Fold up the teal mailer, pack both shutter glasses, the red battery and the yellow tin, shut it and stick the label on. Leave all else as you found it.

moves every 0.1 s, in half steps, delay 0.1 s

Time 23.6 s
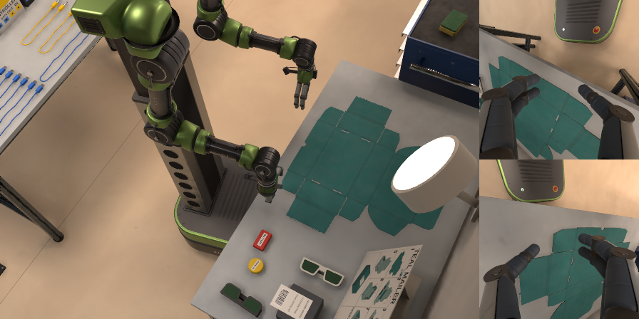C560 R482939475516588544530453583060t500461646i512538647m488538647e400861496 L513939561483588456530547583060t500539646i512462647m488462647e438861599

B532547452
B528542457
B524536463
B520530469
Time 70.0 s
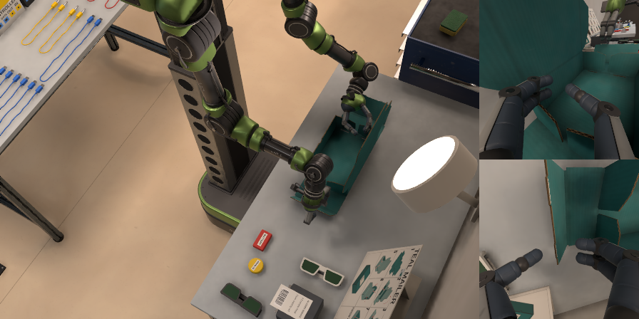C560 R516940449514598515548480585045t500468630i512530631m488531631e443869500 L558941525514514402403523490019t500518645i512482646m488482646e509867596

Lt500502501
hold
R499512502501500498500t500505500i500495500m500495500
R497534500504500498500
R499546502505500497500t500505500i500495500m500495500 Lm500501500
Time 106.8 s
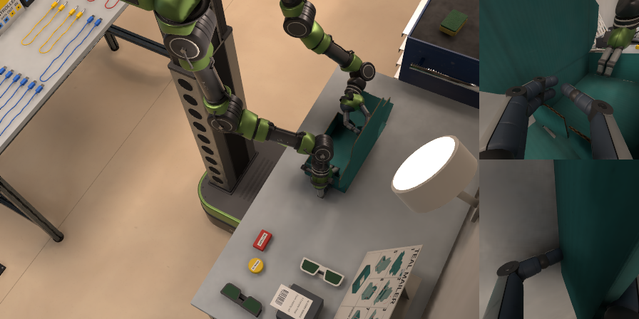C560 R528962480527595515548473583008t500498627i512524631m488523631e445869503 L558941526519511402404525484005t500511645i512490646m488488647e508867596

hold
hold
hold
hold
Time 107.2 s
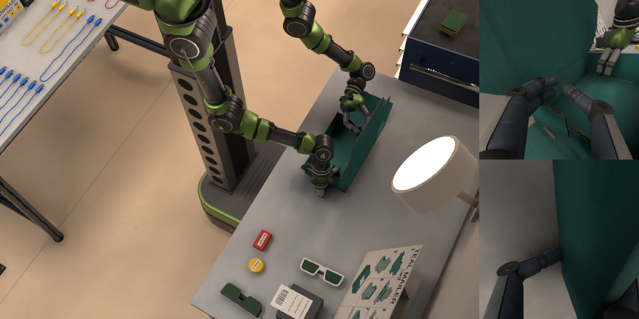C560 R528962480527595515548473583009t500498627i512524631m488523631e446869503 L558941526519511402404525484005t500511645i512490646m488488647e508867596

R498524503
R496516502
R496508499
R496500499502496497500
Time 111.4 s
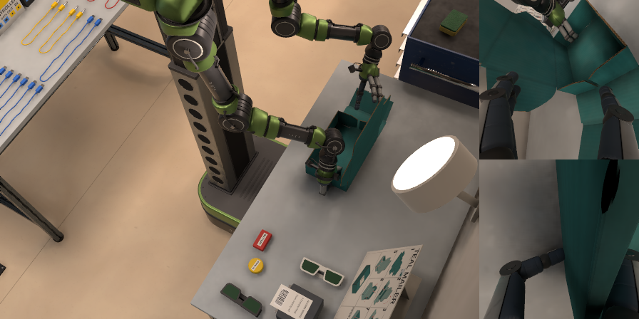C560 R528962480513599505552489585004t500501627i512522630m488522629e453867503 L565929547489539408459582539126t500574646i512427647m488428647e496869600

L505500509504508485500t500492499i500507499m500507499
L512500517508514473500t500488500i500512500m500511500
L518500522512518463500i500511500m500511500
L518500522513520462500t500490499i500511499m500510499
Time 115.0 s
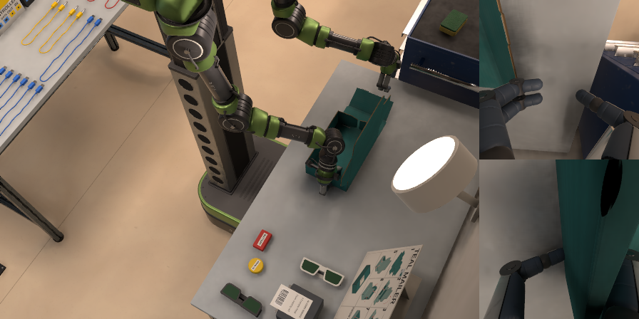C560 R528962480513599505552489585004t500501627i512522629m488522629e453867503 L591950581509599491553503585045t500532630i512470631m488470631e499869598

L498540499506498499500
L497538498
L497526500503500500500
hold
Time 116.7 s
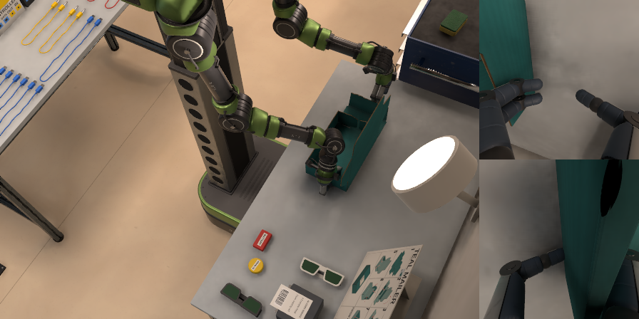C560 R528962480513599505552489585004t500501627i512522629m488522629e453868503 L581952565494596472553527581045t500532630i512470631m488469631e498869598

L465462444489502507500
L464464443
L463466440
L463470440i500498500
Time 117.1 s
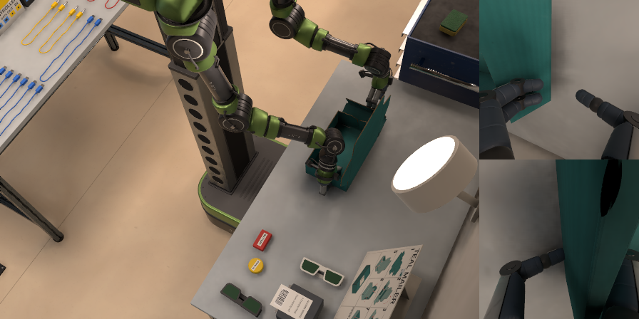C560 R528962480513599505552489585004t500501627i512522629m488522629e453867503 L575946555491594467552533579045t500532630i512471631m488469631e496869598

L463474437m500501500
L460480438500500497500
L460484435502500494500i500498500
L459494436505498491500
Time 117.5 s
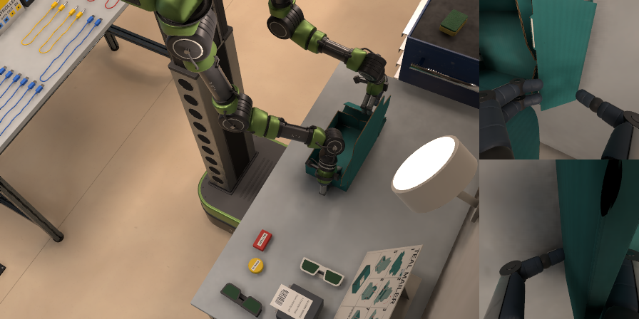C560 R528962480513599505552489585004t500501627i512522629m488522629e453867503 L569941545492594467552532579046t500532630i512470630m488469631e495869598

L462502436507498488500t500499500i500500501
L464514443511498486500i500501500
L469526449515498484500
L478540467524496483500t500498500
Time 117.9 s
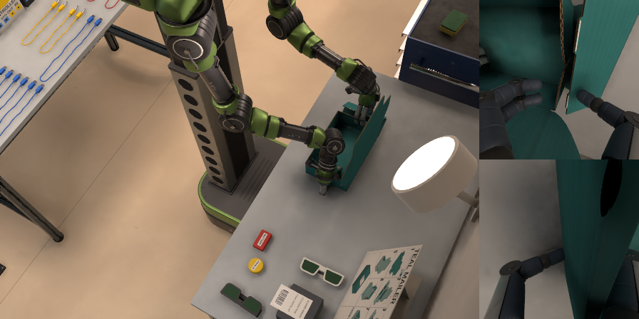C560 R528962480513599505552489585004t500501627i512522629m488522629e453867503 L563942534499596472554524581046t500533630i512469631m488470631e495869596

L488550483528494481500
L499554502524496486500
L504550514516498490500
L508540519508498496500
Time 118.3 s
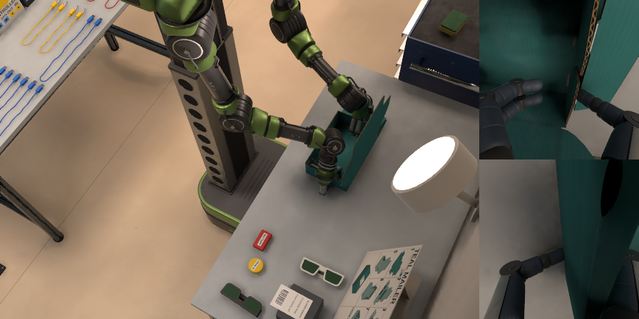C560 R528962480513599505552489585004t500501627i512522629m488522629e453867503 L561951532509599486553507584045t500531630i512470631m488470631e498868591

Rt500505498m500495499 L508528516502500501500
L505516509500500503500
hold
Lt500501500
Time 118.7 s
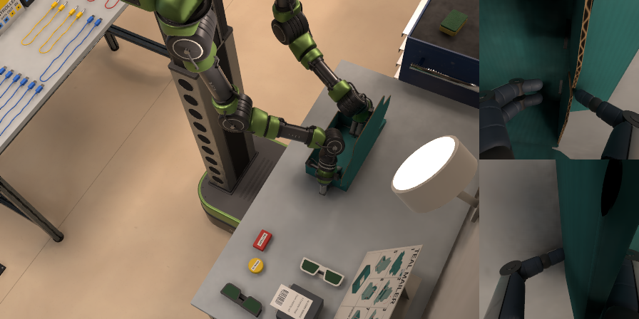C560 R528962480513599505552489585004t500501627i512522629m488522629e453867503 L563955534509599489553505585044t500530629i512470631m488470631e499868590

L499500502
hold
hold
L498462506496500499500t500501500
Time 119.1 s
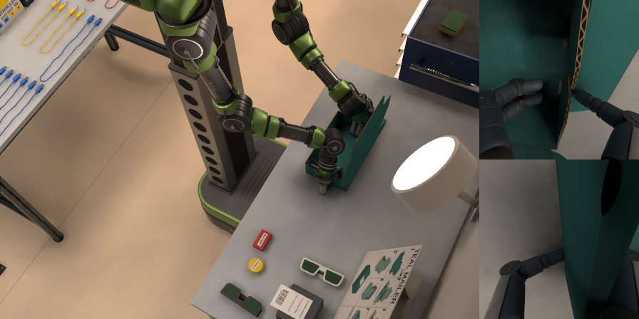C560 R528962480513599505552489585004t500501627i512522629m488522629e453867503 L563955534509599489553505585044t500531629i512470631m488470631e499868590

L498424512494500498500
L508394525496500499500t500501500
L524390540501500506500
L550416566507500513500
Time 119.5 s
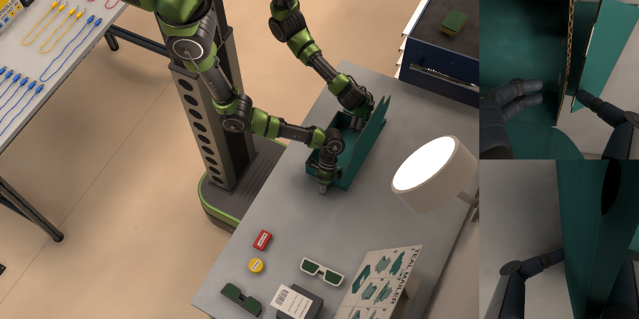C560 R528962480513599505552489585004t500501627i512522629m488522629e453868503 L563946536510599486553506585045t500532629i512470631m488470631e496869594

L568454588512500517500
L572496599510500513500
L562524593
L538526564
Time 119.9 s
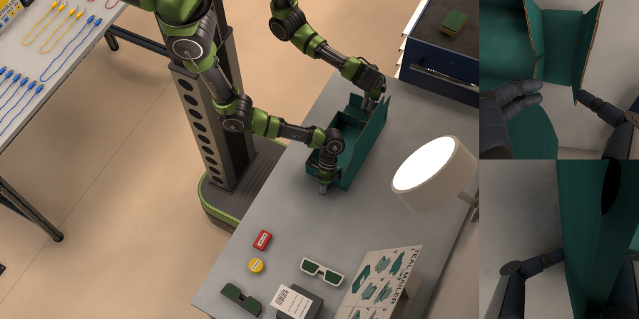C560 R528962480513599505552489585004t500501627i512522629m488522629e453867503 L574936551501600491553507585045t500532629i512470631m488470631e498869595

hold
hold
hold
hold
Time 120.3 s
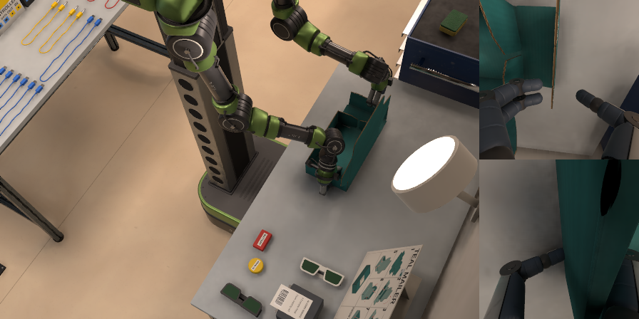C560 R528962480513599505552489585004t500501627i512522629m488522629e453867503 L578939557501600492553507585045t500532629i512470631m488470631e498869596

L493512489496500502500t500495500i500505500m500505500
L487524482492500507500
L487532482t500495500i500505500m500505500
L492534488495500503500t500495500i500505500m500505500
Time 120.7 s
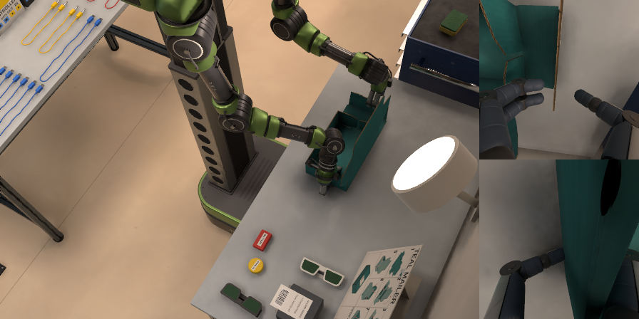C560 R528962480513599505552489585004t500501627i512522629m488522629e453867503 L576941555499599489552510585037t500528629i512474630m488474631e499869595

L495534496t500495500i500505500m500505500
L497534498t500495500i500505500m500505500
L497534500t500495500i500505500m500505500
L497534500t500495500i500505500m500505500
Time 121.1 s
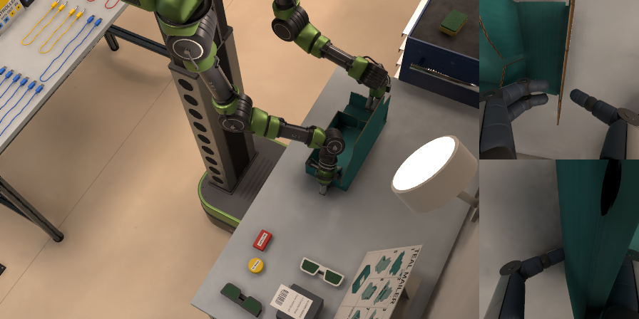C560 R528962480513599505552489585004t500501627i512522629m488522629e453867503 L576947553498599488552511584026t500522629i512479630m488479631e500869594

L498532499t500495500i500505500m500505500
L498530499t500495500i500505500m500505500
L498522499t500495500i500505500m500505500
Lt500495500i500505500m500505500
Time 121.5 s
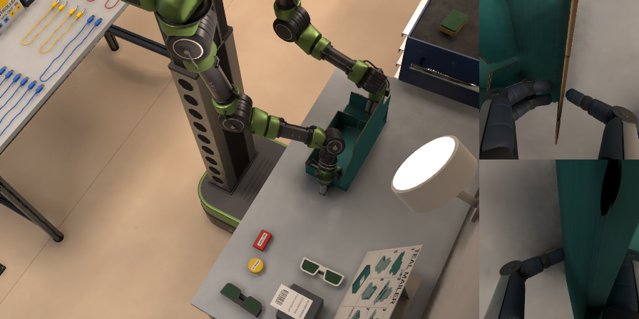C560 R528962480513599505552489585004t500501627i512522629m488522629e453867503 L575953553498599488552511584015t500516629i512485630m488485631e501868593

L498502499t500495500i500505500m500505500
Lt500495500i500505500m500505500
Lt500495500i500505500m500505500
Lt500501500i500505500m500505500
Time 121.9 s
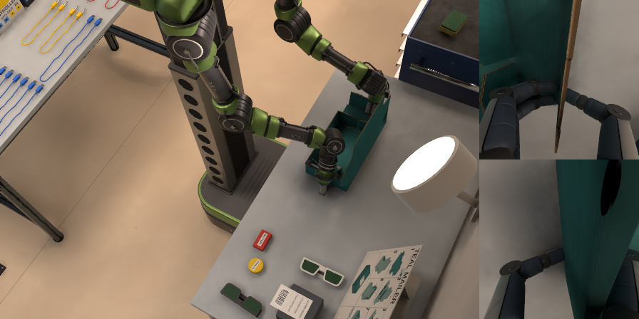C560 R528962480513599505552489585004t500501627i512522629m488522629e453867503 L575954553498599488552511584003t500511629i512490631m488490631e501868593

L497498500t500500501i500502500m500502500
Lt500494496i500504497m500504497
Lt500486490i500507494m500508494
L498498499t500482486i500511492m500512492
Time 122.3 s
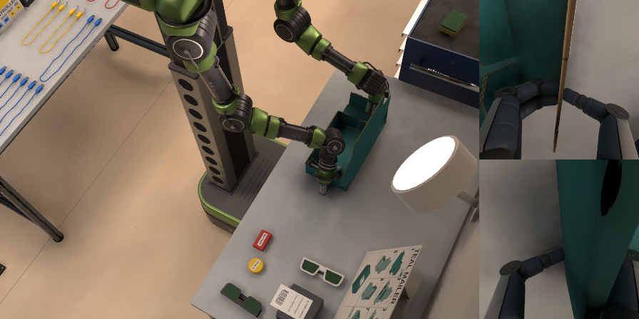C560 R528962480513599505552489585004t500501627i512522629m488522629e453867503 L575954553498599488552511584000t500509629i512493630m488493630e501868593

Lt500485488
L498496499t500485490i500511494
Lt500486490
L497494498501500498500
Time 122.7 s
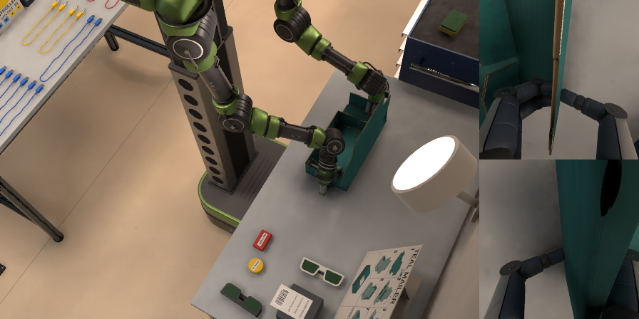C560 R528962480513599505552489585004t500501627i512522629m488522629e453868503 L575953553498599488552511584000t500507627i512493629m488494630e501868593

L493482489505500497500m500512493
L486468479511500493500
L481456472515500491500
L479454468516498490500
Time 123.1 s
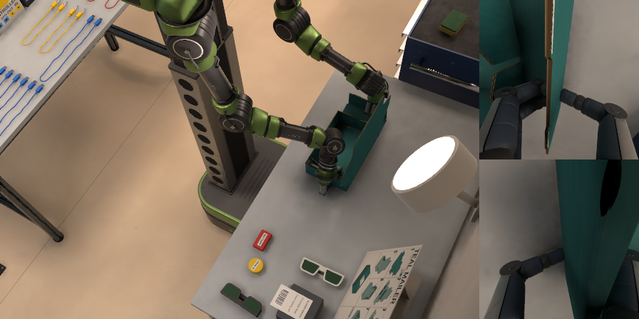C560 R528962480513599505552489585004t500501627i512522629m488522629e453867503 L574951552500600490553508585000t500507627i512493629m488493630e500868593

L477456464515498491500
L476460460513498493500
L474466456512500494500
L472470455511500493500t500486491i500512492m500513491
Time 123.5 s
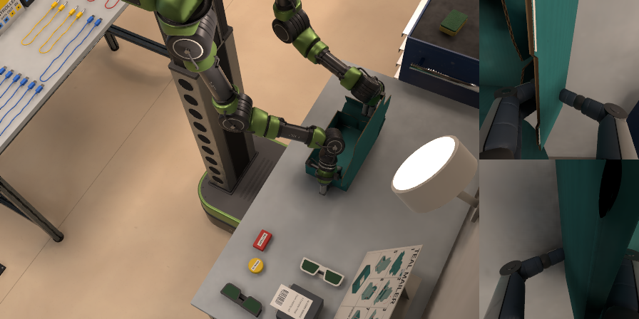C560 R528962480513599505552489585004t500501627i512522629m488522629e453867503 L571943546506600500552497585000t500507627i512493630m488493631e500868592

L472478452509500495500
L472484452508498496500
L472490452508498496500
L476496460507500495500
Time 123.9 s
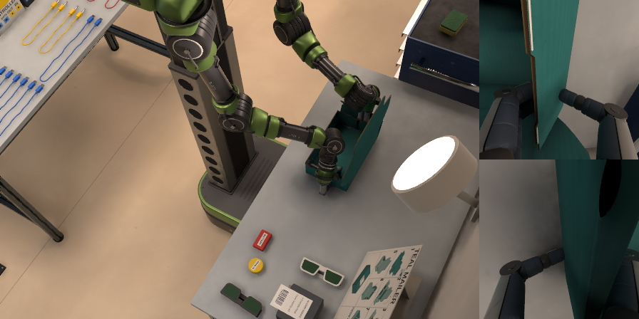C560 R528962480513599505552489585004t500501627i512522629m488522629e453867503 L567938539510599506552489585000t500508627i512493630m488493631e501868588

L495504491
L514512527
L530522552499498502500
L533530557
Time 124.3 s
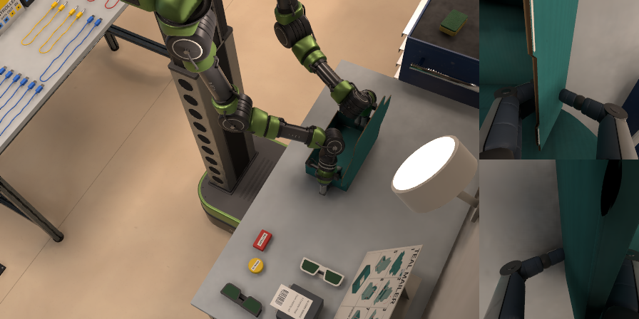C560 R528962480513599505552489585004t500501627i512522629m488522629e453867503 L566938538512599510551485584000t500507627i512493630m488493630e501868587

L523526542
hold
Lt500487492m500513491
hold
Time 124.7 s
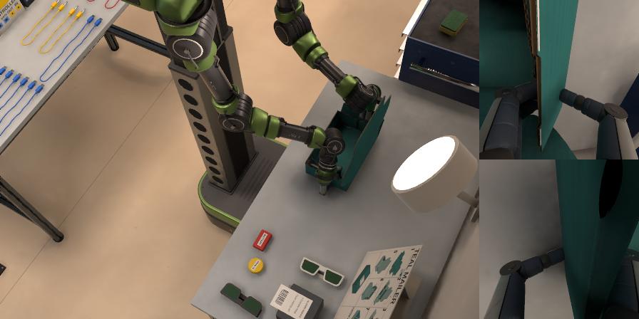C560 R528962480513599505552489585004t500501627i512522629m488522629e453867503 L570941544512599510551486585000t500507627i512493630m488493630e501868588

hold
Lt500493496i500506496m500507495
L500502503t500500499i500501500m500501500
Lt500502500i500499500m500499500
